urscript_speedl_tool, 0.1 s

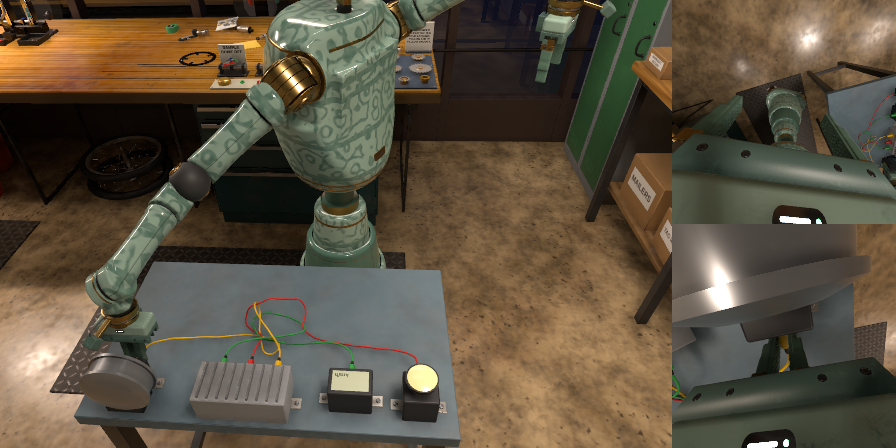R -469 890 607, -1 99 -15, -100 0 9, 12. L 474 459 1073, 0 100 0, -56 0 -83, 110. Base. Camera 937, -2 65 76, 100 4 0

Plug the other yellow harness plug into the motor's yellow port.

speedl(in_tool([0.003, 0.002, 0.002, -0.02, 0.03, 0.00]), a=5) # right
rq_move(180) # right
speedl(in_tool([0.000, 0.000, 0.000, 0.00, 0.00, 0.00]), a=5) # left
rq_move(0) # left
set_base([0.000, 0.000, 0.00])
